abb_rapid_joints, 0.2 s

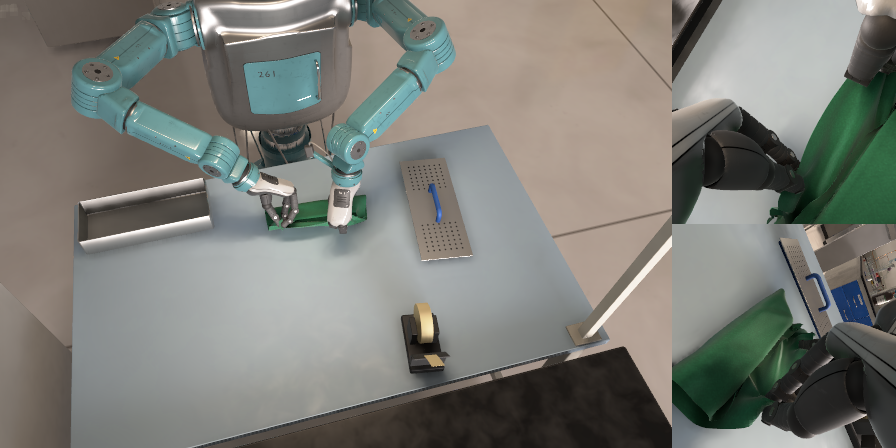R joints 119 37 -118 101 111 -29 -46, 555 -82 884, 34 2 -94, -2 100 1, 0, tips 14 37 125, 20 49 125, 5 47 125. L joints 117 14 -116 80 94 -58 47, 579 45 870, -29 11 -95, -90 32 31, 0, tips 16 -44 125, 23 -55 127, 4 -48 126. Torso joints 207. Base. Camera 1312 -131 1935, -56 13 -82, 23 97 -1
T_ROB_R: MoveAbsJ [119.0,36.8,-118.4,101.3,110.8,-28.7,-45.9], vmax, fine, tool0;
T_ROB_R: g_MoveTo 0.0;
T_ROB_R: Set_thumb [14.4,37.0,124.9];
T_ROB_R: Set_index [20.1,48.6,125.0];
T_ROB_R: Set_middle [4.8,46.7,124.7];
T_ROB_L: MoveAbsJ [117.3,14.0,-115.7,80.4,94.0,-57.8,46.7], vmax, fine, tool0;
T_ROB_L: g_MoveTo 0.0;
T_ROB_L: Set_thumb [15.9,-43.9,125.4];
T_ROB_L: Set_index [22.6,-54.7,126.6];
T_ROB_L: Set_middle [3.6,-47.9,125.8];
Set_torso [207.3];
Set_base [0.0,0.0,0.0];

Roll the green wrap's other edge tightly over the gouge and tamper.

T_ROB_R: MoveAbsJ [119.5,36.7,-119.0,101.8,109.9,-28.1,-44.8], vmax, fine, tool0;
T_ROB_R: Set_thumb [16.3,53.9,119.0];
T_ROB_R: Set_index [19.9,37.5,120.4];
T_ROB_R: Set_middle [4.4,43.6,123.2];
T_ROB_L: MoveAbsJ [118.4,15.6,-116.5,84.4,91.0,-55.7,50.9], vmax, fine, tool0;
T_ROB_L: Set_thumb [16.2,-61.9,119.7];
T_ROB_L: Set_index [20.6,-42.6,122.1];
T_ROB_L: Set_middle [4.4,-42.8,122.7];
